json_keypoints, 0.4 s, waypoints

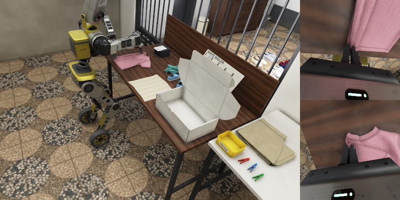R 552 97 807, 34 0 -94, -1 -100 0, 4. L 260 100 807, 0 -21 -98, -1 -98 21, 5. Base. Camera -449 -1559 1824, 44 63 -64, 85 -52 8
{"right": {"points": [510.6, 96.9, 919.2, 552.1, 108.5, 806.6, 551.9, 84.7, 806.6]}, "left": {"points": [260.7, 124.9, 924.1, 260.3, 87.7, 809.3, 260.6, 112.4, 804.1]}, "base": [0.0, 0.0, 0.000]}

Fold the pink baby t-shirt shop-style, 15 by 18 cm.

{"right": {"points": [511.2, 96.7, 919.4, 552.9, 113.5, 806.8, 552.5, 79.4, 806.7]}, "left": {"points": [260.7, 124.7, 924.2, 260.2, 81.1, 810.7, 260.6, 119.0, 802.8]}}
